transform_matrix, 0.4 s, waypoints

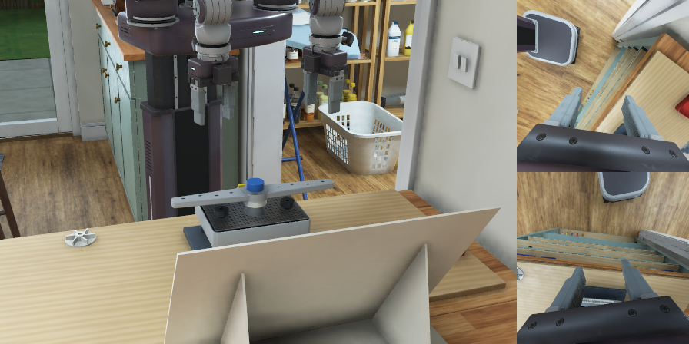R 429 -236 1068, 0 0 -100, -2 100 0, 60. L 490 8 1071, 1 0 -100, 100 7 1, 66. Base. Camera 1561 -914 1519, -75 53 -40, 57 82 2
right matrix: -1.000 -0.018 0.002 0.429 -0.018 1.000 0.000 -0.236 -0.002 0.000 -1.000 1.068; gripper: 0.060
left matrix: -0.070 0.997 0.014 0.490 0.998 0.070 -0.002 0.008 -0.003 0.014 -1.000 1.071; gripper: 0.066
base: 0.000 0.000 0.000

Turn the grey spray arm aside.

right matrix: -1.000 -0.018 -0.003 0.433 -0.018 1.000 0.004 -0.238 0.003 0.004 -1.000 1.066
left matrix: -0.070 0.998 0.009 0.494 0.998 0.070 0.002 0.006 0.001 0.010 -1.000 1.069
base: 0.071 -0.043 -0.089
